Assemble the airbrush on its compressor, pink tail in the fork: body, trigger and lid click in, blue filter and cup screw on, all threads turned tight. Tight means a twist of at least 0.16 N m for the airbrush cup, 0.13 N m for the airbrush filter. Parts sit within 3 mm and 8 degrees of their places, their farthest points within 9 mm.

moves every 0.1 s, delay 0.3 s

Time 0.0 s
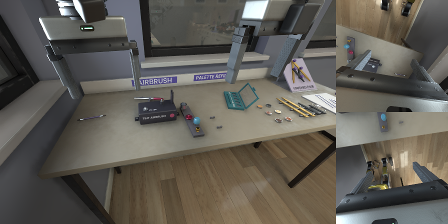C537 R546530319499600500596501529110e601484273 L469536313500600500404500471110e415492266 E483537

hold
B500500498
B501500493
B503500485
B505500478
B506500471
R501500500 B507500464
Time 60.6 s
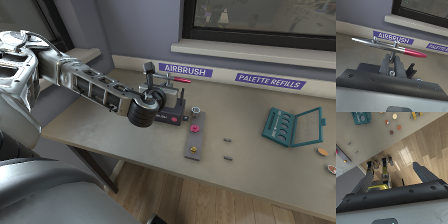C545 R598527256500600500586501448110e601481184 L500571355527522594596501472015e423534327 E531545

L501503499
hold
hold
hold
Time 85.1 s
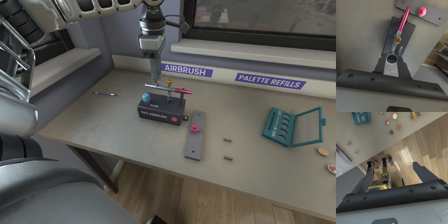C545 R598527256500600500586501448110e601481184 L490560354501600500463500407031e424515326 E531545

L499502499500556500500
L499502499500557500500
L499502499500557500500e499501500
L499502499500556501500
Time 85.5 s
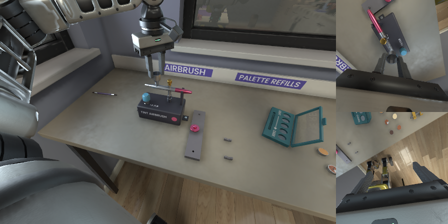C545 R598526256499600500586501448110e601481184 L490560354500600500406500465031e424516326 E531545

L499502499500556501500
L499502499500556500500
L499502500500556501500e499502500
L499502500500557501500
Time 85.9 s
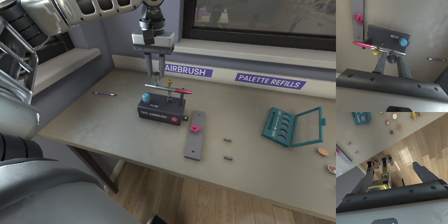C545 R598527256500600500586501448110e601481184 L490560354500600500411500546031e424517327 E531545

L499502500500557501500
L499502500501556501500
L500502500501556501500e500500500
L500501500501556501500
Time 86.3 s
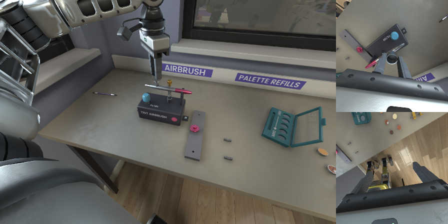C545 R598527256499600500586501448110e601481184 L490561354500600500476500597031e424519327 E531545

L500501500501556500500
L500501500501556500500
L500501500501556500500e500501500
L500501499501557500500
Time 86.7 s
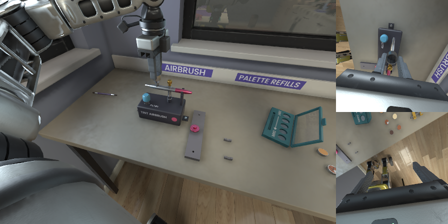C545 R598527256499600500586501448110e601481184 L490561354500600500555500583031e424519327 E531545

L500501499500557500500
L500501499500556500500e499501500
L500501499500556500500
L500501499500556500500
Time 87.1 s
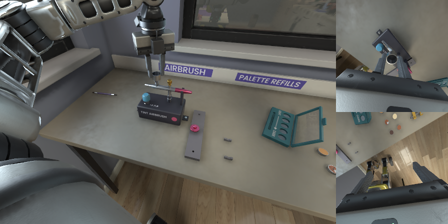C545 R598526256499600500586501448110e601481184 L490560354500600500599500514031e424520327 E531545

L500501499500556500500
L500501499500552500500e500500500
L500501499500533500500
L500501499500512500500
